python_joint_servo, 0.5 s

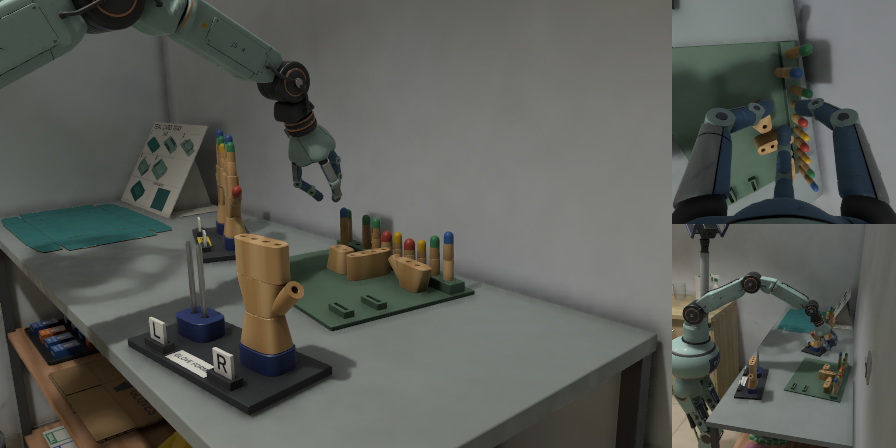R joints -6 50 63 5 35 45, 754 94 162, 46 11 -88, 67 -69 27, 30, tips 0 -23 147, 20 11 147, -20 11 147. Torso joints 313. Base. Camera 24 -882 372, 59 78 -22, 79 -61 -3
arm.servo_j([-0.104, 0.867, 1.095, 0.091, 0.605, 0.781])
arm.gripper.move(0.030)
arm.move_thumb(0.000, -0.023, 0.147)
arm.move_index(0.020, 0.011, 0.147)
arm.move_middle(-0.020, 0.011, 0.147)
torso.move(0.313)
base.move(0.000, 0.000, 0.000)

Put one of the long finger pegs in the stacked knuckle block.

arm.servo_j([-0.137, 1.017, 0.870, 0.062, 0.631, 0.901])
arm.move_thumb(0.000, -0.024, 0.147)
